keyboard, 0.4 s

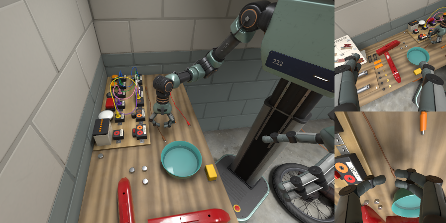R -13 648 593, -2 98 -17, 100 2 2, 17, tips 0 -17 129, 12 16 130, -12 16 130. L 238 308 191, -79 61 8, 26 22 94, 126, tips 0 75 145, 12 -74 147, -12 -74 147. Base. Camera 710, 2 67 74, 100 -2 0

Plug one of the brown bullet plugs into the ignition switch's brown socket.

R> d7 f25 s22 i6 q15 l4
